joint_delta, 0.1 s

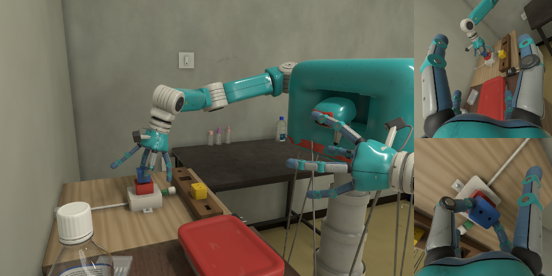R joints 73 28 -54 61 -125 83 -40, 650 -170 90, 34 -5 -94, -12 -99 0, 35, tips 0 -24 122, 83 0 119, 0 25 122, -75 0 122. L joints 15 47 0 112 -60 59 -147, 437 223 225, 27 -96 -7, -96 -27 -4, 126, tips 0 73 123, 73 0 123, 0 -73 123, -73 0 123. Torso joints 427. Base. Camera 838 573 383, -45 -86 -25, -89 46 1

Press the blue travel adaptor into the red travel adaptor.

R492493495486498487495485t500523488i502500498m500467481r500500500 L502500499498500500501500
